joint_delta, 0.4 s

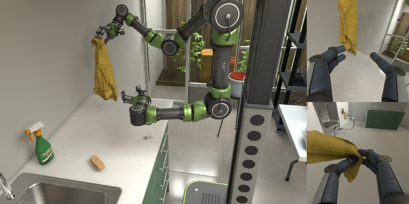R joints 3 39 90 43 -104 -63, 705 -49 639, 25 96 -10, -13 14 98, 0, tips 0 -5 141, 12 8 144, -12 7 144. L joints 14 -7 98 89 -102 2, 504 91 399, 68 -73 -4, -73 -68 1, 60, tips 0 39 146, 12 -38 147, -12 -38 147. Torso joints 845. Base. Camera 104 1168 994, 22 -84 -50, -97 -23 -5

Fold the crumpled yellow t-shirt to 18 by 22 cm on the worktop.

R536513459584495357500t500521487i500481490m500481490 L505521479501475497500t500500500i500500500m500500500 B500500500
